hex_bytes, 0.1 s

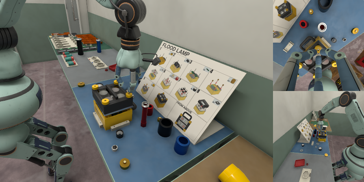R -13 292 486, 0 100 0, -69 0 -73, 11, tips 0 -13 146, 12 6 146, -12 7 146. Base. Camera 459, 3 53 84, 100 -5 0

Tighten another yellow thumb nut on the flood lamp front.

8038068067FF7FE62FD0D8007CB80682E81D8047D1815806800800800
